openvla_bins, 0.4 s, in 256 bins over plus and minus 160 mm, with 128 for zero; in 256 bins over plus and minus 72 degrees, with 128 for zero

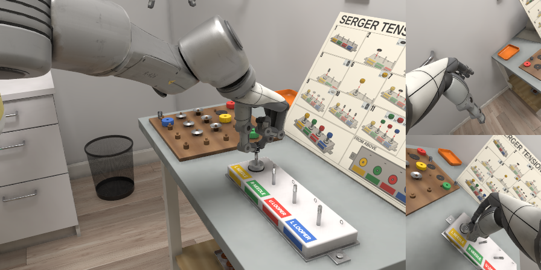R 101 25 751, 4 91 41, 82 -26 51, 0, tips 18 39 122, 19 62 124, 7 48 69, -11 45 62. L -91 -388 1197, 4 91 41, -97 13 -20, 104, tips 9 10 133, 25 -112 135, 6 -113 135, -11 -113 131. Base. Camera 1222, -4 -91 -41

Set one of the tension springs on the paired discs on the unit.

129 139 132 128 128 128 0 128 128 128 128 128 128 128 128 128 128 128 128 128 128 128 128 128 128 255 128 128 128 128 128 128 128 128 128 128 128 128 128 128 128
